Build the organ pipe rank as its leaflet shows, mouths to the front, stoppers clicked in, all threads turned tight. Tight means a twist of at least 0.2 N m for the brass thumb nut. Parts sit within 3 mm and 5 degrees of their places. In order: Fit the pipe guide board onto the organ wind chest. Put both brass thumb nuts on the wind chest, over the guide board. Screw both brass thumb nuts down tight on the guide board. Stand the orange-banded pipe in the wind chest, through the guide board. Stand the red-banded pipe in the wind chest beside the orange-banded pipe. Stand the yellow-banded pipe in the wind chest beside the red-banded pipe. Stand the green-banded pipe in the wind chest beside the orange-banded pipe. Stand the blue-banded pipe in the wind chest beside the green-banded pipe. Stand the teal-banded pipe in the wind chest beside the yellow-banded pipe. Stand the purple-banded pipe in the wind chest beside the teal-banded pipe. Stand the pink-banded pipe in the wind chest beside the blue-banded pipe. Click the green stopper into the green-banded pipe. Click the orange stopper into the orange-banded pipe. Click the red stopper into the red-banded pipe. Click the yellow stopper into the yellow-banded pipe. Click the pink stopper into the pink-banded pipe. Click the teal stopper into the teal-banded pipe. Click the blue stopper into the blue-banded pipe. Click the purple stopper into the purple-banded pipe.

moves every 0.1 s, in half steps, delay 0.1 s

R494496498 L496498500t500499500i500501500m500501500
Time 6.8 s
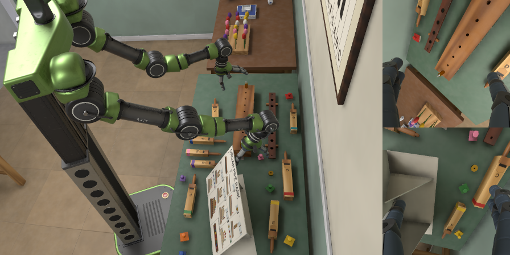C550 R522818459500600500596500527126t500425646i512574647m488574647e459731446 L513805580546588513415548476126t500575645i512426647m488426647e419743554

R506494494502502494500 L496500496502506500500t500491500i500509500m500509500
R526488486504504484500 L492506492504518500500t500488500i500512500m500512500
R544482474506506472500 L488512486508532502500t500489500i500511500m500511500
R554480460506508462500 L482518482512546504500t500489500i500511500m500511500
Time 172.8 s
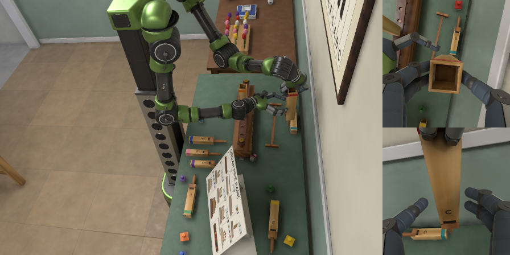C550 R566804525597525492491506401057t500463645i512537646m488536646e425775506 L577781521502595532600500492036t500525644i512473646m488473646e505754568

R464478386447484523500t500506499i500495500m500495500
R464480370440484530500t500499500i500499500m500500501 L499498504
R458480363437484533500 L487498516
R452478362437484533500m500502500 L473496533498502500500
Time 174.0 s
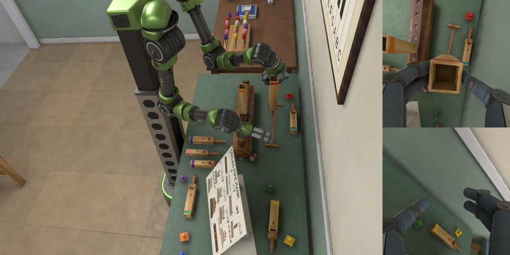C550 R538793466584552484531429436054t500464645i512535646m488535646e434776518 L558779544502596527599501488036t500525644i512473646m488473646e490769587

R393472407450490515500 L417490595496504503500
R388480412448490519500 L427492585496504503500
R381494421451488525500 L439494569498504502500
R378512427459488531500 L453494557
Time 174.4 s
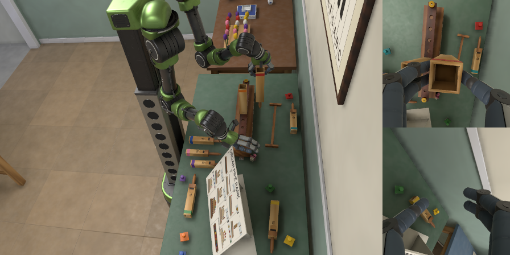C550 R520789449581553475541418461054t500464645i512535646m488535646e436775523 L544778560502597525599501486036t500525644i512473646m488473646e479775600

R378536440468488538500 L470496536500502502500
R382558451479488544500
R388580464492488546500
R397594477500490547500
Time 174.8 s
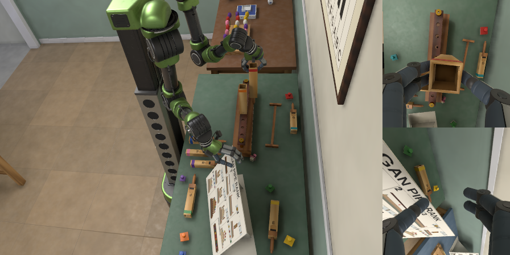C550 R499794438572562469559422481054t500464645i512535646m488535646e438775526 L538777567502597525599502484036t500525644i512473646m488473646e474776606

R403606490508492547500
R407612500514492546500 Lt500472489
R410614509516494546500
R411614515518494546500
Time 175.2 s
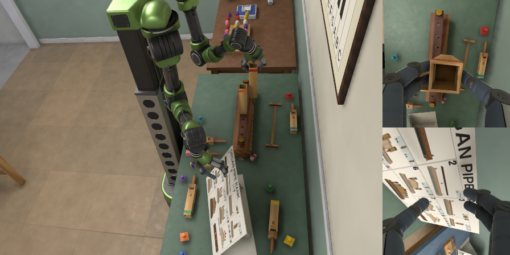C550 R480813435552582476581443483054t500464645i512535646m488535646e441775526 L538777567502597525599502484036t500525644i512473646m488473646e474776606

R412614519518494546500
R412612519518494544500
R410612517518494544500
R410610517517494542500
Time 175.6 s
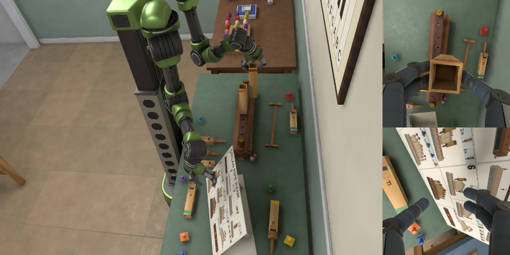C550 R465833438531594487593467481054t500464645i512535646m488535646e441775525 L538777567502597525599502484036t500525644i512473646m488473646e474776606

R412602517517494540500
R418592518514494536500
R432578516512496533500
R445562513508496525500
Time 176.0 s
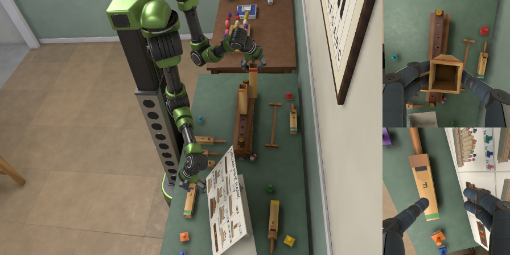C550 R452849441512599496598488483054t500464645i512535646m488535646e443776523 L538777567502597525599502484036t500525644i512473646m488473646e474776606

R465538508505498515500
R481518507503498508500
R494504503
L496498503
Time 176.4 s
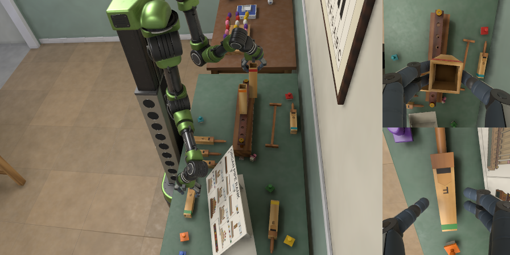C550 R444857442500600500599500484054t500464645i512535646m488535646e443776520 L538777567502597525599502484036t500525644i512473646m488473646e474776606

hold
hold
L470504505
L447508509
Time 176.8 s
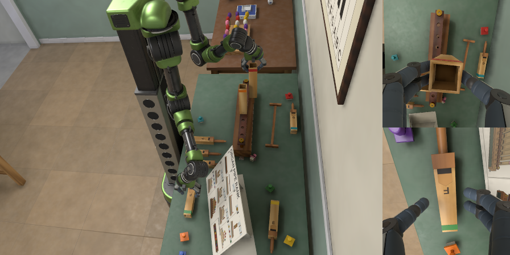C550 R444857443500600501599500484054t500464645i512535646m488535646e443776520 L538777567502597525599502484036t500525644i512473646m488473646e474776606

L433510511
L437510511
L455512508
L470514505
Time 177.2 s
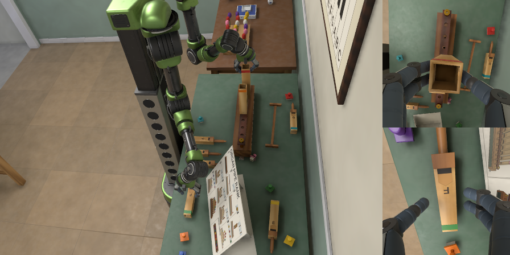C550 R444857443500600501599500484054t500464645i512535646m488535646e443776520 L528779568502597525599502484036t500525644i512473646m488473646e469777611

L486516502
L492518501
L496518501
L498516502
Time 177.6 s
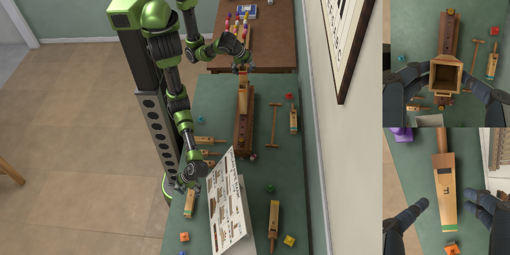C550 R444857442500600501599500484054t500464645i512535646m488535646e443776520 L525782569502597525599502484036t500525644i512473646m488473646e466777615

L498512502
hold
hold
hold
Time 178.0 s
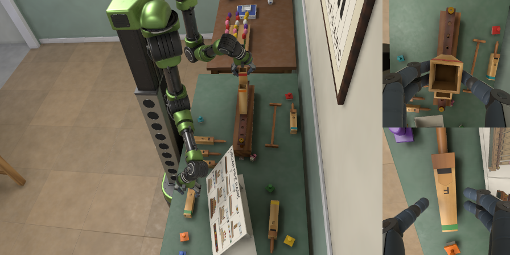C550 R444857443500600501599500484054t500464645i512535646m488535646e443776520 L525784569502597525599502484036t500525644i512473646m488473646e465777616

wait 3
L498500500
L498504500
L498508500
L498512500t500473490i500526491m500527490
L498514502
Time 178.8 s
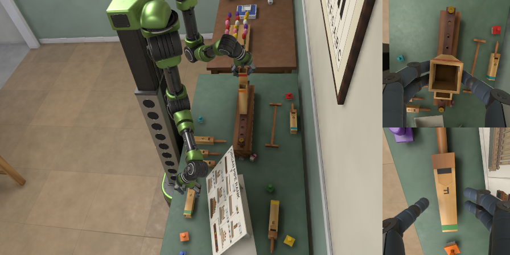C550 R444857443500600501599500484054t500464645i512535646m488535646e443776520 L525785569502597525599502484036t500525644i512473646m488473646e465777616

L498520502
L498526502
L498530502i500525491m500525490
L498532502
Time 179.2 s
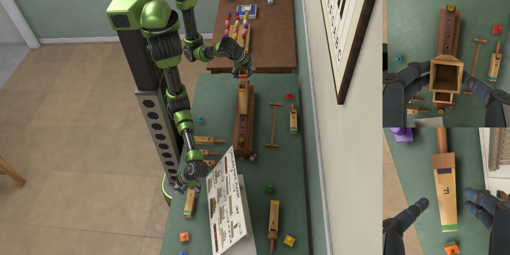C550 R444857443500600501599500484054t500464645i512535646m488535646e443776520 L525789569502597525599502484036t500526644i512473646m488474646e464777618

L498530502
L498526500
L498522502
L498516500
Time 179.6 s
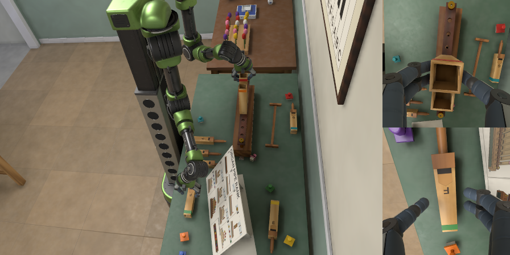C550 R444857443500600501599500484054t500464645i512535646m488535646e443776520 L525794569502597525599502484036t500526644i512473646m488474646e462777620

L498510502
hold
hold
hold
R511486496495510495500t500502500i500498500m500497500 L498500500
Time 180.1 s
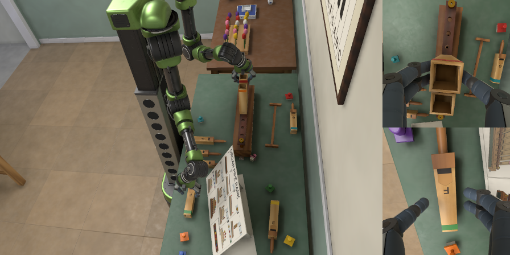C550 R444857443500600501599500484054t500464645i512535646m488535646e443776520 L525796569502597525599502484036t500526644i512473646m488474646e461777621

R523470490490520488500t500506500i500495500m500495500 L498502500t500479493i500519494m500519494
R540452483484530480500t500502500i500498500m500498500 Lt500493498i500507498m500507498
R549440479479536473500t500508498i500494499m500494499 Lt500501500i500499500m500499500
R558430474476544468500t500499500i500501500m500501500 Lt500502500i500498500m500498500
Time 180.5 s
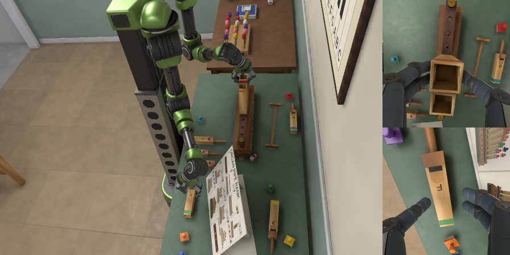C550 R449852440507600494596492473047t500468645i512532646m488532646e443776521 L525796569502597525599502484037t500527644i512473646m488473646e461777621

R564420471476550464500 Lt500503500i500497500m500497500
R570414468475552462500 Lt500503500i500496500m500496500
R572412469475552460500 Lt500508500i500493500m500493500
R572412469475552458500 Lt500507501
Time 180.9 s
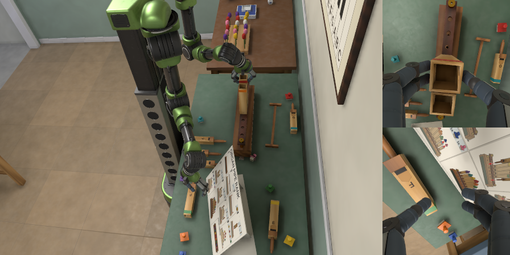C550 R460839435522594475581468451048t500467645i512532646m488532646e442776524 L525796569502597525599502484044t500531644i512469646m488469646e461777621

R572410471476554457500 Lt500505501
R572406469478554457500 L498492500i500498501
R572402469480554457500 L498484498
R572398469482554456500 L499472494
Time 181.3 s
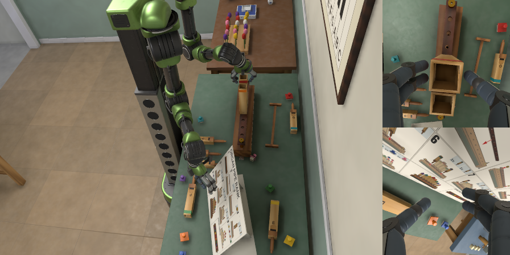C550 R473823429532583454552444435049t500467645i512533646m488533646e441775526 L525795569502597525599502484056t500537645i512464646m488465646e461777621

R572394469487556458500 L499464492m500500501
R574390469491558457500 L498452488
R578390470497558456500 L498446488
R584402469501558457500 L498458490
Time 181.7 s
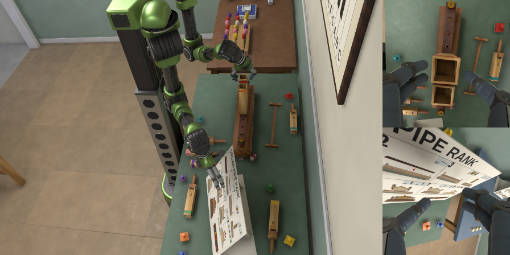C550 R484807424533572439519431430049t500467645i512533646m488533646e440776524 L525790567502597525599502484056t500537645i512464647m488464647e463777618

R590422470507558458500 L497476496
R600458467512558461500
R608496465518558464500
R612536465521558470500
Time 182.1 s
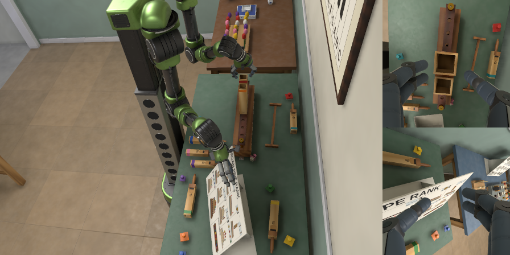C550 R502793417524567429473435429049t500467645i512533646m488533646e444777512 L525785566502597525599502484056t500537645i512464647m488464647e466777615

R612566467524558474500
R604590470525558478500
R593602474523560480500
R576606479523562482500
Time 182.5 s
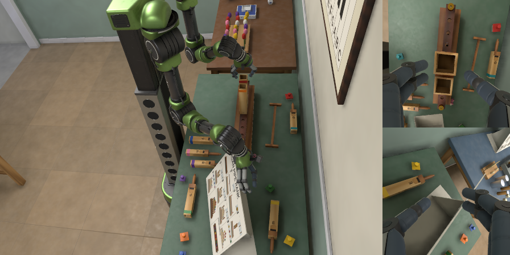C550 R520804411511573433441451436049t500467645i512533646m488533646e452777501 L525785566502597525599502484056t500537645i512464647m488464647e466777615

R562604481524564484500
R548600482524566484500
R538598483524566484500
R532598482522566484500
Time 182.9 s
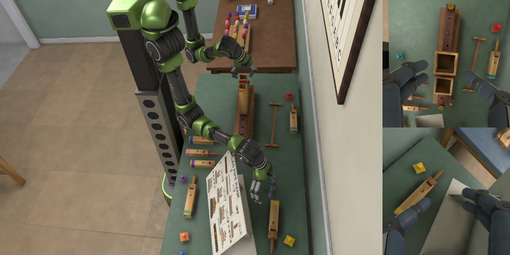C550 R530820408496581441419463455049t500467645i512533646m488533646e458776495 L525785566502597525599502484056t500537645i512464647m488464647e466777615

R530598483522566486500
R528598483522566486500
R528598485522564486500
R527592489520562486500
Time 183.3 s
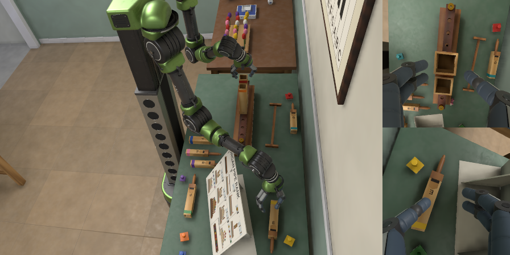C550 R536839405482590459404476490049t500467645i512533646m488533646e469772485 L525785566502597525599502484056t500537645i512464647m488464647e466777615

R523582492518556489500
R517566495514548489500
R512550498513538492500
R506530499507524493500
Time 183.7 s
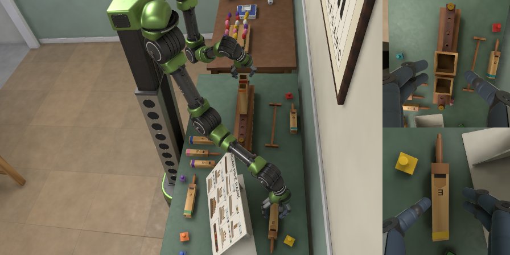C550 R540853404477594476404481519049t500467645i512533646m488533646e478766476 L525785566502597525599502484056t500537645i512464647m488464647e466777615

hold
hold
hold
L498500502
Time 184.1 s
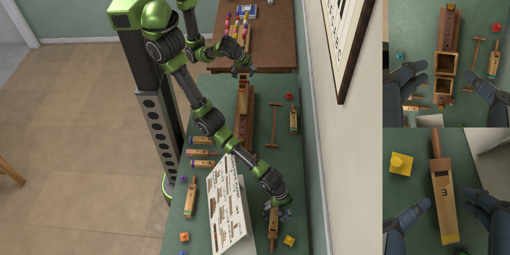C550 R541856404477595480405483526049t500467645i512533646m488533646e480765475 L525785566502597525599502484056t500537645i512464647m488464647e466777615

hold
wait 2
L500500502
hold
hold
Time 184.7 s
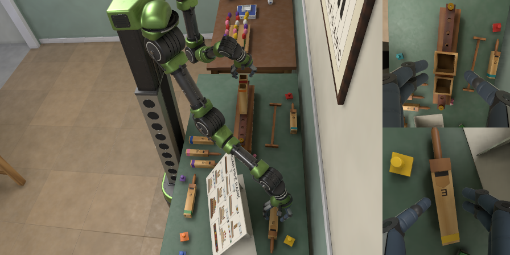C550 R541856404478595480405483526049t500467645i512533646m488533646e480765475 L525785566502597525599502484056t500537645i512464647m488464647e466777615

hold
R498516502 L508490486498500498500
R498532502 L521482470497500496500
R500544502 L538476451495498495500
R500542502 L554478436497498492500
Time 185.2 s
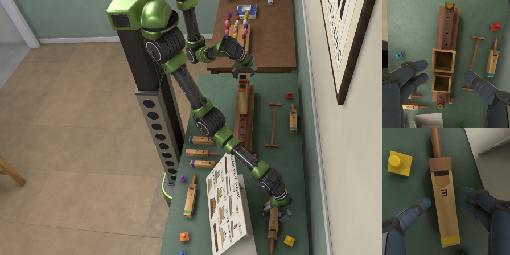C550 R541858404478595480405483526049t500467645i512533646m488533646e481764474 L527784564502597524599501484056t500537645i512464647m488464647e467777613

R500536502 L568476423496496490500
R499528504t500504500i500496500m500496500 L579476414496496489500
R498518502t500505500i500490500m500490500 L586474408496496487500
R497512505m500494500 L587474406496496487500
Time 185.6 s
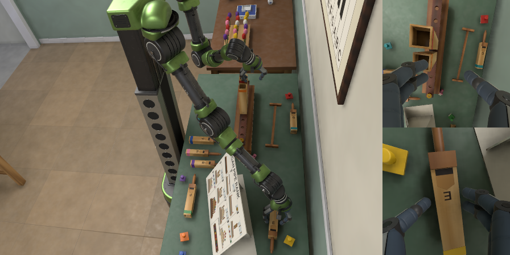C550 R541865403477595480405483526048t500467645i512532646m488532646e486760469 L538780551506597523599497486056t500537645i512464647m488464647e476775600

Rt500505500i500496500m500495500 L587472406496496487500
Rt500505500i500497500m500496500 L587472406496494487500
Rt500511497i500492498m500492498 L589474406494496487500
Rt500522491i500482494m500482494 L587476406494496487500
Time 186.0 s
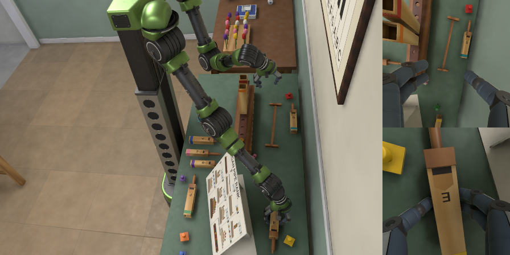C550 R541867404478595480405483526036t500472645i512525646m488526647e487758468 L553776535513597521599490489056t500537645i512464647m488464647e486769585

Rt500531486i500475491m500475491 L580480411494496489500
Rt500528487m500476491 L570486421496498490500
R498490502t500529487i500474490m500475490 L554500434495498493500
R498482502t500528488 L536514449
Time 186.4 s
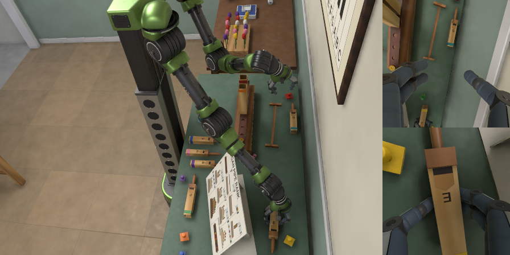C550 R541867404478595480405483526032t500475644i512524646m488524646e487758468 L567773519518596520598483492056t500537645i512464647m488464647e495761573

R498472502m500474490 L519514470
R497462507498498502500
R503454520492482514500
R510452537482466525500 L498500502
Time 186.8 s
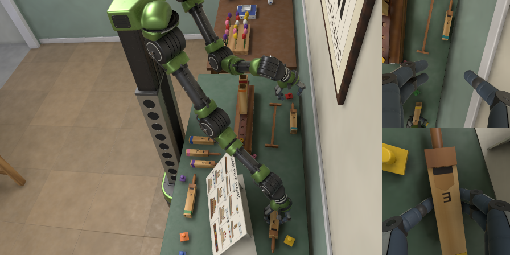C550 R541863404477595480405483525032t500475644i512524646m488524646e483763473 L572775512519596518598482493056t500537645i512464647m488464647e498757569

R516456548475452535500
R517460554470448538500
R516466556468446536500
R514470558468446536500
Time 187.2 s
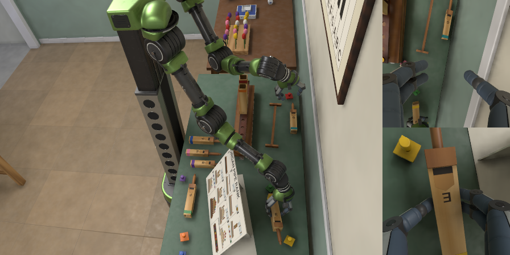C550 R543856410469587462405469506032t500475644i512524646m488524646e482766480 L573775512520596518598481493056t500537645i512464647m488464647e498757569

R512474559467446534500
R512474561465448534500
R510474561465448534500
R509474563465448534500
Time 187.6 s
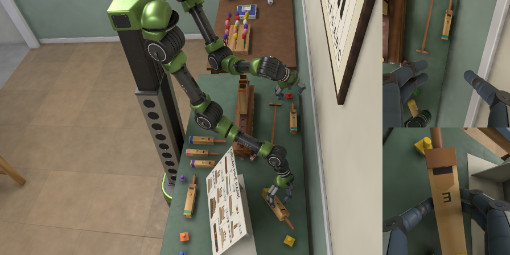C550 R546851420469568434417447483032t500475644i512524646m488524646e477771492 L572775512520596518598481493056t500537645i512464647m488464647e498757569

R505474564465448534500
R503474564463448535500
R501472563463448535500
R499472563463448535500
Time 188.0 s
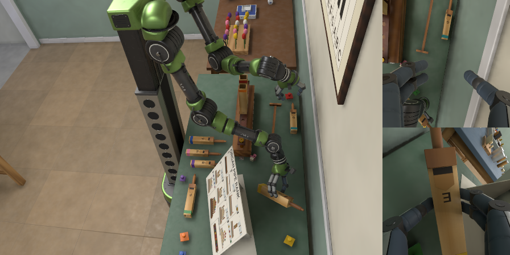C550 R548847430481547414437427474032t500475644i512524646m488524646e470774500 L573775512520596518598481493056t500537645i512464647m488464647e498757569

R497472563461450533500
R495474566461450533500
R493472564459452533500
R495472564459452535500
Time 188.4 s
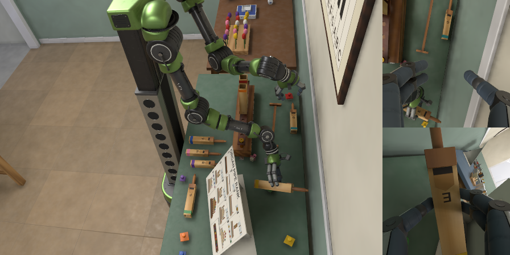C550 R548842440502525403461411476032t500475644i512524646m488524646e461776505 L572775512520596518598481493056t500537645i512464647m488464647e498757569

R497470563457452534500
R501470563457452534500
R505470562457454534500
R510470561457454534500
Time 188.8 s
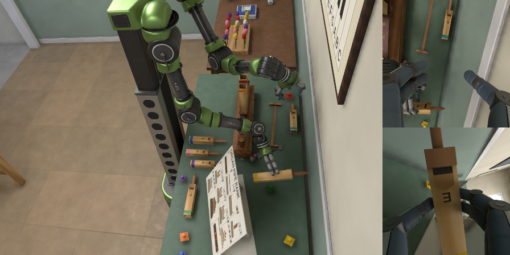C550 R548836450527504404485402492032t500475644i512524646m488524646e453777507 L573775512520596518598481493056t500537645i512464647m488464647e498757569

R519468562455456534500
R523468563455456536500
R529468564455456536500
R531470564455456536500
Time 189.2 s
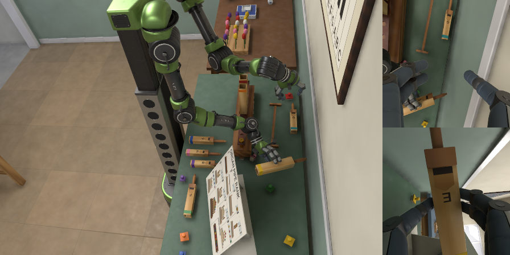C550 R552832459549490413502401512032t500475644i512524646m488524646e450777507 L572775512520596518598481493056t500537645i512464647m488464647e498757569

R533470563453456534500
R533470563453458534500
R533470565451458535500
R532468568451460533500
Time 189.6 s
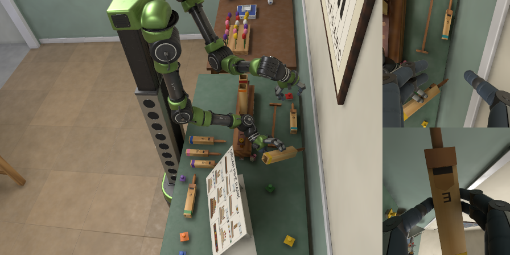C550 R558827470572482432516410540032t500475644i512524646m488524646e446777507 L573775512520596518598481493056t500537645i512464647m488464647e498757569

R532468568448460531500
R532468568448460531500
R532470568447460531500
R532470570446462529500
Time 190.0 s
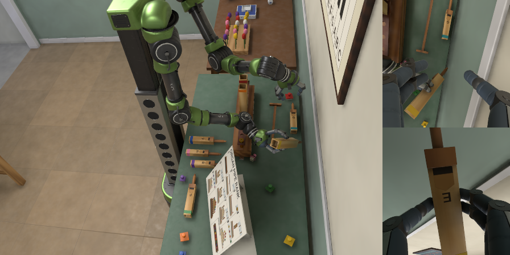C550 R565821483590483460518432571032t500475644i512524646m488524646e443777507 L573775512520596518598481493056t500537645i512464647m488464647e498757569

R532470572446462529500
R534468571446462527500
R532468572446462527500
R531466572444464526500
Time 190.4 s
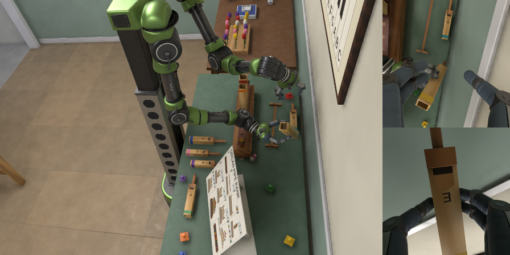C550 R571817494598490483511457590032t500475644i512524646m488524646e441777506 L573775512520596518598481493056t500537645i512464647m488464647e498757569

R524464569445466522500
R517462564450470517500
R509462555458474513500
R506466548465480510500
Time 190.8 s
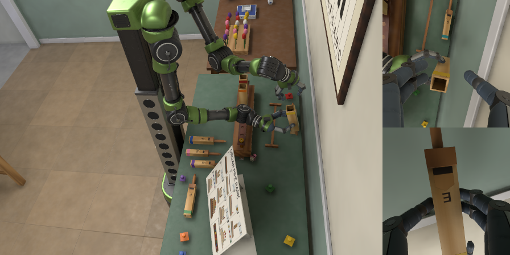C550 R575812506600502504496488599032t500475644i512524646m488524646e440777506 L573775512520596518598481493056t500537645i512464647m488464647e498757569

R501476532477486506500
hold
hold
hold
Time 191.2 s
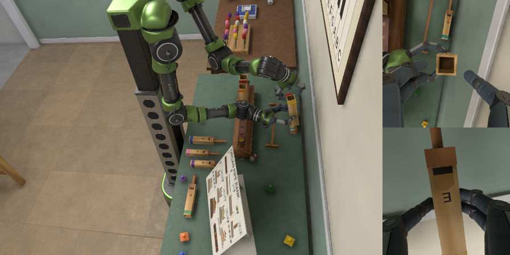C550 R576808512599508513487504599032t500475644i512524646m488524646e438777506 L572775512520596518598481493056t500537645i512464647m488464647e498757569

hold
L501516506500498500500
L504532510500496500500
L506544513500494502500
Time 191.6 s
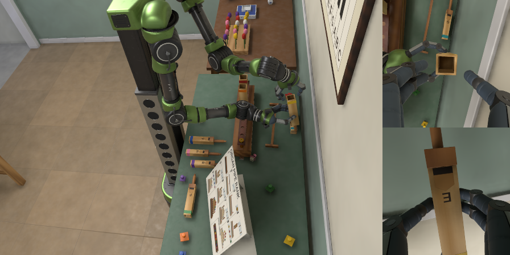C550 R576808512599508513486504599032t500475644i512524646m488524646e438777506 L573776512520596518598481493056t500537645i512464647m488464647e498757569

L508540511498494502500
L506534509
Rt500527489i500473489 L503528508498496500500t500496500i500505500m500505500
L501520506t500488500i500512500m500512500
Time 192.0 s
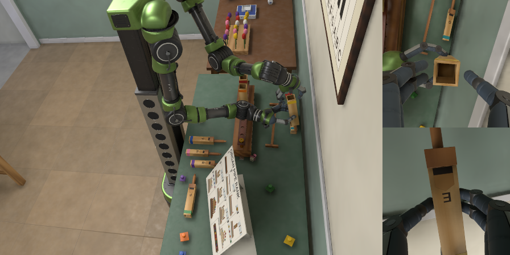C550 R576808512599508513486504599032t500475644i512524646m488524646e438777506 L574784513518597518598483496054t500536645i512464647m488465647e498759571

L501514504t500488500i500512500m500512500
Lt500496499i500503499m500504499
Lt500486496i500511497m500512497
Lt500475490i500519493m500519493
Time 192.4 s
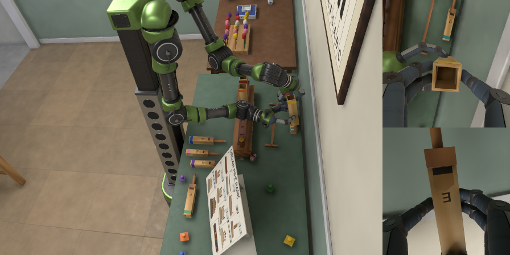C550 R576808512599508513486504599032t500475644i512524646m488524646e438777506 L575786514518597518598482497037t500527645i512473647m488474647e498759571

Lt500469486i500525491m500525491
Lm500525491
Li500525491m500526491
hold
